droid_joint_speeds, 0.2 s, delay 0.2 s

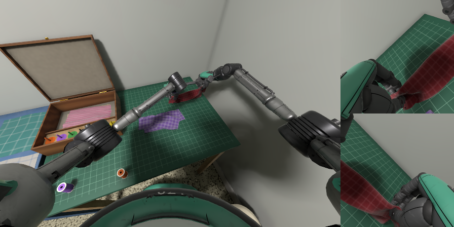R joints 57 33 -50 66 66 -49 -15, 662 -190 97, 10 6 -99, 84 53 11, 0, tips 16 40 124, 21 55 125, 4 54 125, -12 49 122, -27 51 109. L joints 51 2 -54 73 4 -81 61, 592 -24 83, 4 0 -100, -98 -18 -4, 1, tips 15 -39 123, 21 -54 125, 4 -56 125, -12 -50 122, -27 -52 109. Torso joints 302. Base. Head 0 48. Camera 108 0 550, 61 0 -79, 0 -100 0

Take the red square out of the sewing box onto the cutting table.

[-0.14, 0.34, 0.08, 0.53, 0.01, -0.13, 0.23, 1.00, 0.000, 0.000, 0.000, 0.000, 0.000, 0.000, 0.000, 0.000, 0.000, 0.000, 0.000, 0.000, 0.000, 0.000, 0.000, -0.02, 0.05, -0.06, 0.38, 0.00, -0.29, 0.00, 1.00, 0.000, 0.000, 0.000, 0.000, 0.000, 0.000, 0.000, 0.000, 0.000, 0.000, 0.000, 0.000, 0.000, 0.000, 0.000, 0.000, 0.000, 0.000, 0.00, 0.00, 0.00]
